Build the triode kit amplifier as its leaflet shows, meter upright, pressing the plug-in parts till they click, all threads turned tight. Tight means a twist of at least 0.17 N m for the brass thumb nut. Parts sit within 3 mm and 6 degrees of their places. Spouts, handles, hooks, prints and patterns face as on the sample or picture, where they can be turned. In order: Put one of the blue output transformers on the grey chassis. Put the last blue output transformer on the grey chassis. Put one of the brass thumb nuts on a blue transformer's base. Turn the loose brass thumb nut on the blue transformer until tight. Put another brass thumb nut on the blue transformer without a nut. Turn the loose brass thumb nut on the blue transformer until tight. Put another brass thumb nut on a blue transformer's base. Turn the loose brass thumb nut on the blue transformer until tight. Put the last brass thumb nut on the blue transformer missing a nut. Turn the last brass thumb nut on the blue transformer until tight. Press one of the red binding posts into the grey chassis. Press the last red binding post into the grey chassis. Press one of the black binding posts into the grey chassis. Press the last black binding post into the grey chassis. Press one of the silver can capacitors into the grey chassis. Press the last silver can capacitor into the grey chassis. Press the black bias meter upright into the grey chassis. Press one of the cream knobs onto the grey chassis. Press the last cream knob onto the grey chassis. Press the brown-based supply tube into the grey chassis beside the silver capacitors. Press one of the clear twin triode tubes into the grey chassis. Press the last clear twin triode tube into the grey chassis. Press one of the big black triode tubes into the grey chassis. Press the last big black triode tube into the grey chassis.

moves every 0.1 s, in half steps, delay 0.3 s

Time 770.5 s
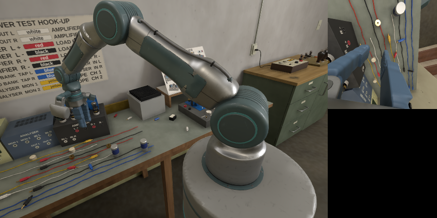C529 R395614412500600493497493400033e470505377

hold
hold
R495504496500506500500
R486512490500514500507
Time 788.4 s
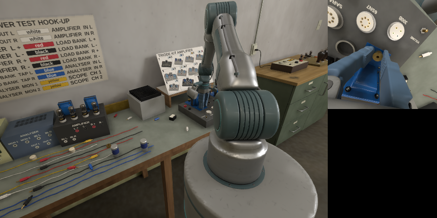C529 R552640488495600495430493429022e552508424

R497498509501602502500
R499498510501606502500
R502498511501608502500
R504498509501608502500
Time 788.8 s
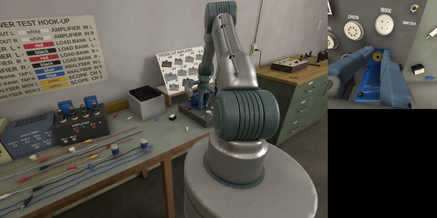C529 R551640489494600498404494473022e552507424

R506498508501608502500
R509498506504606502500
R511498505504606502500
R512498504502608503500
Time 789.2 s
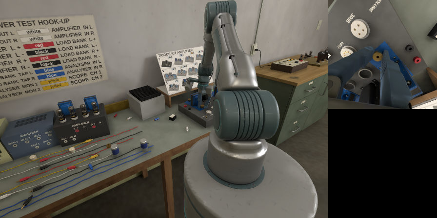C529 R551640491495600503414494550022e551507423

R513498501501608502500
R513498498503608501500
R514498496503608501500
R513498494503606501500
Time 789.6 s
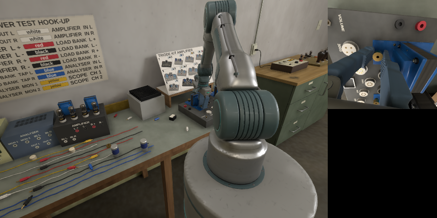C529 R553640493499600506476494597022e551507423

R513498491503606501500
R511498488502608499500
R508498487502596499500
R507498488502576499500
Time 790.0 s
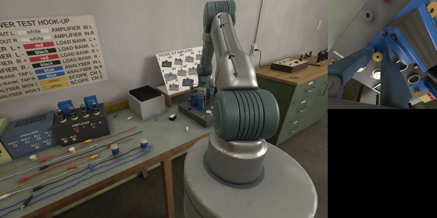C529 R556640492504600505561494579022e551507423

R505498489502550499510
hold
hold
R499496498500500500500
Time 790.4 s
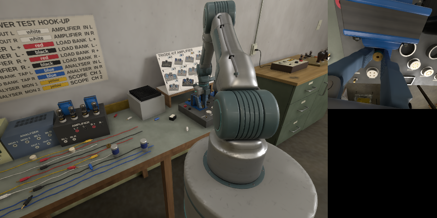C529 R557640491506600502593494536022e550507423

R500496500500488500500
R502496503500464500500
R500496507501436497500
R496496508501412497500
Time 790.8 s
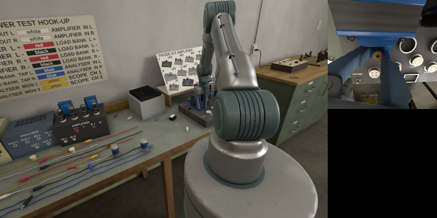C529 R557640491506600502595493532032e550507423

R492498506500398500500
R489496505500394500500
R489496502500392500500
R486496500500392500500
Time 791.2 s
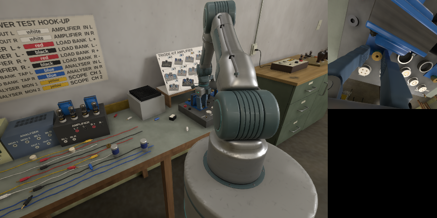C529 R556640493505600505566493575032e550507423

R486498497500392500500
R487498494500392500500
R488498493500394500500
R491496489500394500500
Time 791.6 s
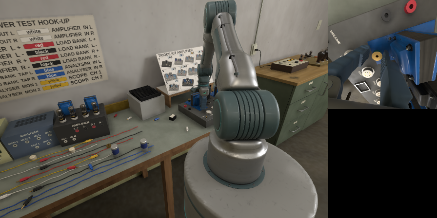C529 R554640494500600507492493599032e551507423

R491496487500392500500
R493496486500392500500
R494498484500392500500
R497498485500392500500
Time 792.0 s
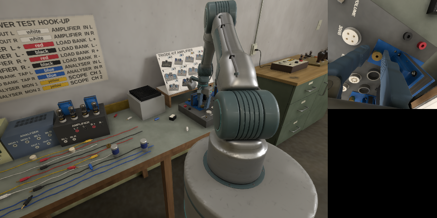C529 R551640492495600504423493564032e551507423

R502498484500392500500
R503496483499392498500
R506496487499404498500
R506498491500424500500
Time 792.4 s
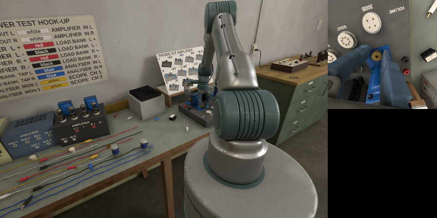C529 R550640490493600500401493489032e551507423

R508498494500452500480
R505498497500478500500
hold
hold
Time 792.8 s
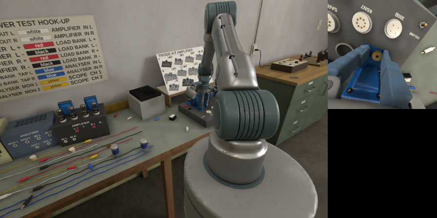C529 R552640488495600496427493432032e552507424

hold
hold
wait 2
R500498500500524500500
R498498501500552500500
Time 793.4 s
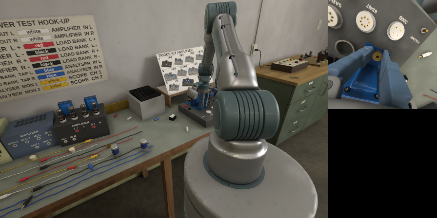C529 R552640488495600495431493428024e552508424

R498498504500580500500
R497498507500598500500
R498498508500608500500
R501498509501610502500
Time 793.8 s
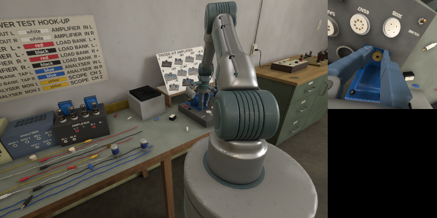C529 R551640488494600496416493447024e552508424

R504498509501610502500
R507496507501610502500
R509496506503610501500
R511496505503608501500
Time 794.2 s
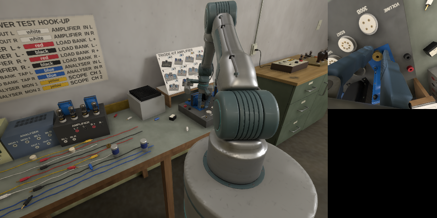C529 R551640491493600501403493522024e552507423

R511496502501608502500
R512496499501610502500
R512496497503610501500
R514496496503610501500
